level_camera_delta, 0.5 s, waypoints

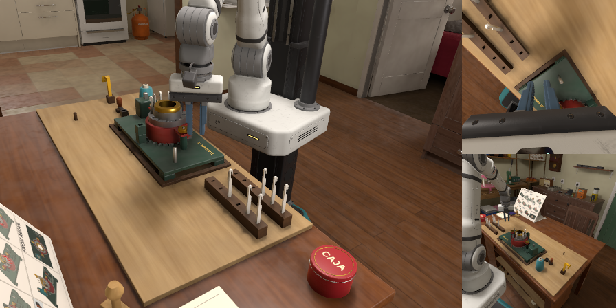R -60 379 776, 0 100 0, -100 0 -2, 16. Camera 527, 3 49 87, 100 -5 0

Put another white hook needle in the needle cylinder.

R576518410500603499500
